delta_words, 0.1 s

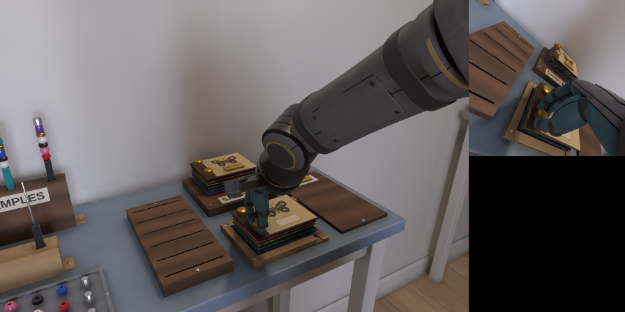R 34 340 494, 0 100 -1, -22 1 98, 10, tips 13 28 104, 20 51 105, 5 50 106. Base. Camera 399, -1 40 92, 100 2 0

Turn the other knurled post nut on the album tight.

R up 1 away 2 cw 28 close 10t501510497i499496499m500496499 B500500500
